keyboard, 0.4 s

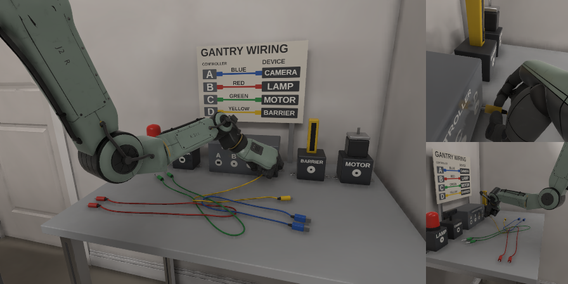R 174 363 822, 21 86 47, 92 0 -40, 1, tips 23 40 128, 26 66 130, 8 54 76, -14 51 68. Base. Camera 398, -1 29 96, 100 3 0

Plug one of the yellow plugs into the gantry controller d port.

> d2 w7 q1 x1 thumb 0 1 1
